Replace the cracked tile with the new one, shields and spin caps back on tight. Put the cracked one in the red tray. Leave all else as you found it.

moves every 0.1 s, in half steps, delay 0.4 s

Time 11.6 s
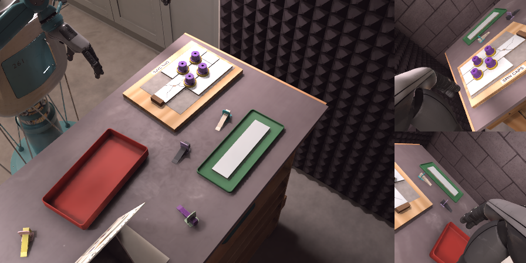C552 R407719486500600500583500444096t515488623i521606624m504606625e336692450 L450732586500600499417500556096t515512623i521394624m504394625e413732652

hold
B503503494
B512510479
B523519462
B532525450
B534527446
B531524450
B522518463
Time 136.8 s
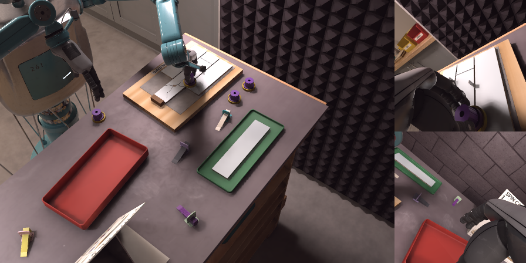C552 R412719466500600500569500427096t515488623i521606624m504606625e335692446 L482765518500600500481500402021t514471624i524436625m506435625e456704560

L502500499500514500500t500501500i500499500m500499500
L502500499502526499500t500502500i500499500m500499500
L502500499502544499500t500502500i500498500m500498500
L502500501502574501500t500502500i500498500m500498500
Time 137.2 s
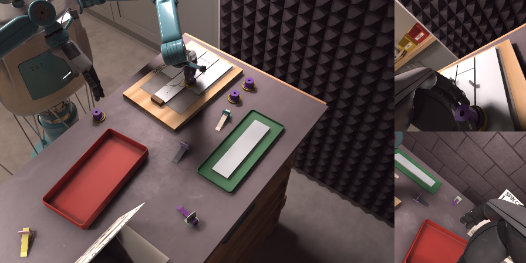C552 R412719466500600500569500427096t515488623i521606624m504606625e335692446 L482765518500600500481500402021t515471624i524436625m506435625e456704560

L501500502501596502500t500503500i500497500m500497500e508472560
L499500502500604500500t500502500
L498500501500606500500
L500502500500606500500i500498500
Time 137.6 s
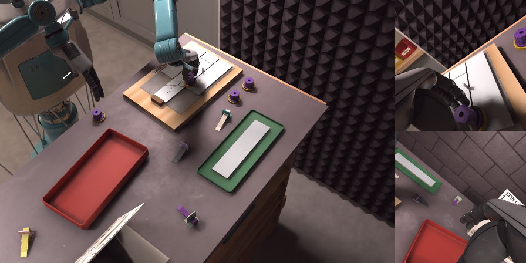C552 R412719466500600500569500427096t515488623i521606624m504606625e335692446 L482765518500600500456500410026t515474624i525434625m506432626e457702563

L500500500500606500500e514526602
L501500502501604502500
L501500502501604502500
L501500502498606501500
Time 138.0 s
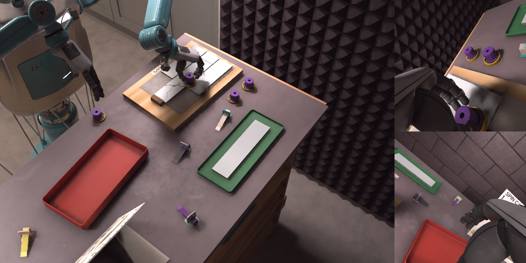C552 R412719466500600500569500427096t515488623i521606624m504606625e335692446 L482765518500600500406500467031t515476624i525431625m506429626e459698578

L502502501498604501500e492536576
L502502501501596502500
L502500499501590502500
L502500499499586502500
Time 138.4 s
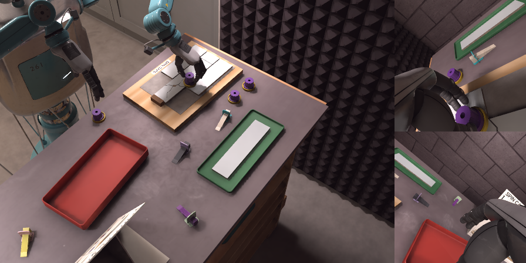C552 R412719466500600500569500427096t515488623i521606624m504606625e335692446 L482765518500600501410500544032t515476624i525430625m506429626e461705599

L502500501499584502500
L502502501499586502500
L502502499500590500500i499500500
L500500500500594500500t500501500
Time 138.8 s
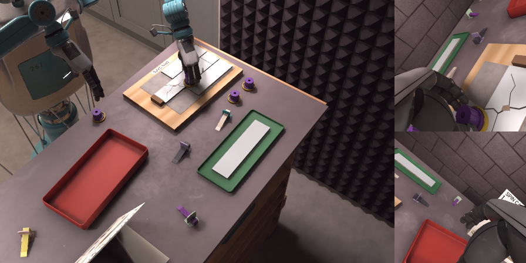C552 R412719466500600500569500427096t515488623i521606624m504606625e335692446 L481765518500600501460499592032t515476624i525430625m506429626e460711611

L500500500500600500500
L499500498500604500500e515506405
L499500498500606500500
L499500498500606500500m501500499e501504380
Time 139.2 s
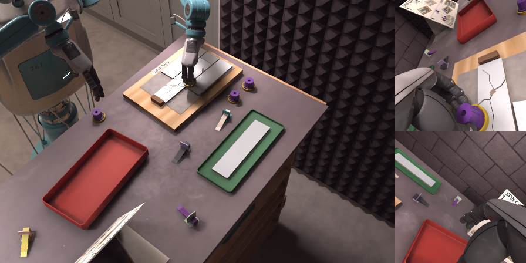C552 R412719466500600500569500427096t515488623i521606624m504606625e335692446 L482765518500600500532500595032t515476624i524429625m506429626e463716604

L500502500502608499500
L500500500502602499500
L498500501504582499500e478498406
L498502501504562499500e477486430
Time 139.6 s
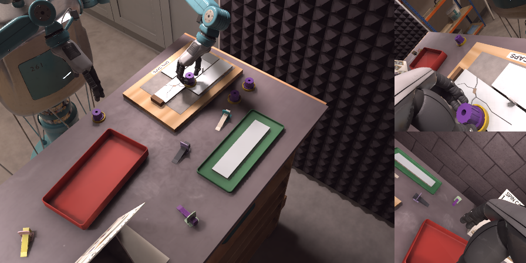C552 R412719466500600500569500427096t515488623i521606624m504606625e335692446 L482765518500600499584500554033t515477624i524429625m506429626e465717589

L500500500501552498500e476472442
L500500500501550498500e472460442
L500500500502554499500e463462440
L502498501499558498500e470468449
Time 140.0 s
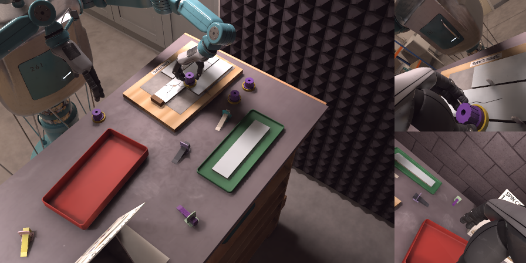C552 R412719466500600500569500427096t515488623i521606624m504606625e335692446 L482765518499600499599501485033t515477624i524429625m507429625e460717562

L502498501499560498500
L501500502502548499500
L500502500502526499500
hold
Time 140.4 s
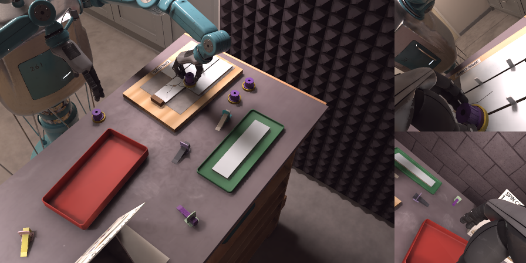C552 R412719466500600500569500427096t515488623i521606624m504606625e335692446 L482765517499600500588500453033t515477624i524429625m507429625e455711553

L502498501500500500500
hold
L500500500
Lt500496500i500505500m500504500
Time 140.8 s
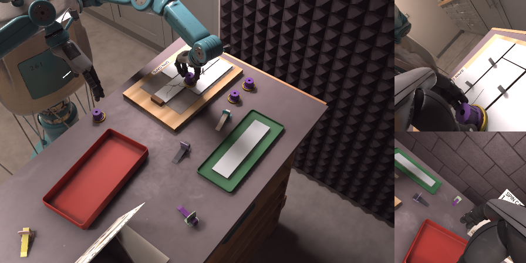C552 R412719466500600500569500427096t515488623i521606624m504606625e335691446 L482765518500600500571500430033t515477624i524429625m507429625e452708549

hold
Lt500496500i500505500m500504500
Lt500497500i500501500m500504500
Lt500497500m499500500
